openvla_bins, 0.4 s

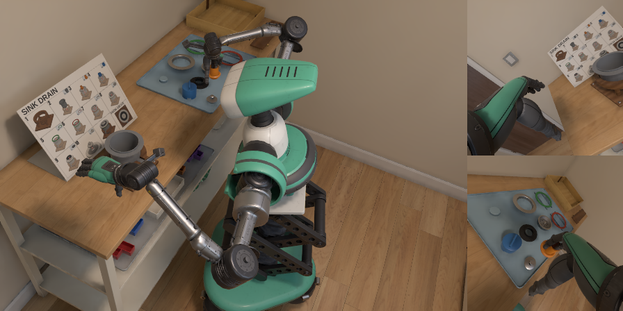R -106 -347 1795, -10 74 67, 6 -66 75, 96, tips 16 -12 123, 21 87 125, 3 115 124, -12 101 123, -28 105 102. L -373 71 1221, -38 50 78, 77 64 -3, 96, tips 15 12 123, 21 -106 124, 4 -106 125, -13 -107 122, -28 -104 102. Base. Camera 1235, 10 -69 -72

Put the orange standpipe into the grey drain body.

113 157 88 133 88 87 255 128 128 128 128 128 128 128 128 128 128 128 128 128 128 128 128 128 128 128 128 128 255 128 128 128 128 128 128 128 128 128 128 128 128 128 128 128 128 128 128
